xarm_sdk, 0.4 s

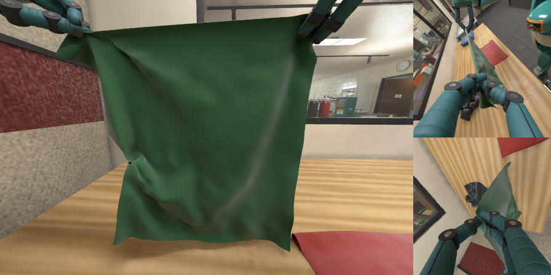R 422 -153 1209, 52 27 -81, -84 32 -43, 0, tips 0 -7 146, 12 4 148, -12 4 149. L 429 193 1213, 5 -87 -50, -78 27 -56, 0, tips 0 3 146, 12 0 146, -12 -8 149. Base. Head 0 12. Camera 201 0 1097, 98 0 -21, 0 -100 0
right.set_servo_cartesian([422.1, -152.9, 1209.1, -152.0, 23.4, -98.9])
right.set_gripper_position(0)
right.move_thumb(0.0, -7.0, 146.4)
right.move_index(11.5, 3.6, 147.5)
right.move_middle(-11.5, 3.7, 148.6)
left.set_servo_cartesian([429.2, 192.7, 1212.8, -131.7, -41.6, -146.1])
left.set_gripper_position(0)
left.move_thumb(0.0, 3.3, 145.8)
left.move_index(11.5, 0.3, 146.1)
left.move_middle(-11.5, -8.4, 148.9)
base.move(0.0, 0.0, 0.0)
head.move(0.0, 12.0)

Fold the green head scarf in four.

right.set_servo_cartesian([422.3, -153.8, 1209.4, -152.0, 23.4, -99.0])
right.move_thumb(0.0, 5.6, 140.5)
right.move_index(11.5, -6.7, 142.9)
right.move_middle(-11.5, -7.9, 143.3)
left.set_servo_cartesian([429.2, 195.2, 1212.8, -131.6, -41.4, -146.1])
left.set_gripper_position(2)
left.move_thumb(0.0, -4.7, 141.3)
left.move_index(11.5, 4.8, 143.7)
left.move_middle(-11.5, 4.1, 143.4)
base.move(0.1, 0.0, 0.0)
